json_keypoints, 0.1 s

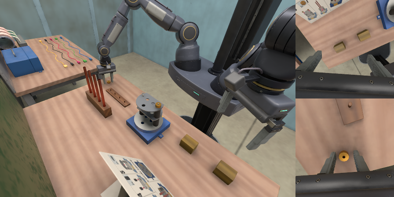R 484 -425 19, 0 0 -100, 100 -2 0, 42. L 365 322 282, 0 0 -100, -34 -94 0, 110. Base. Camera 694 397 552, -43 -64 -64, -86 52 5
{"right": {"points": [484.1, -425.1, 138.6, 453.3, -424.5, 18.6, 515.1, -425.4, 18.7]}, "left": {"points": [364.7, 322.6, 402.0, 342.9, 261.4, 282.0, 387.6, 383.4, 282.0]}, "base": [0.0, 0.0, 0.000]}

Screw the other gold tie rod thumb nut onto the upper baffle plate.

{"right": {"points": [483.9, -424.9, 136.8, 473.1, -424.7, 16.8, 494.9, -425.1, 16.8]}, "left": {"points": [364.6, 322.6, 402.0, 342.8, 261.3, 282.1, 387.4, 383.3, 282.0]}, "base": [-0.1, 0.0, 0.000]}
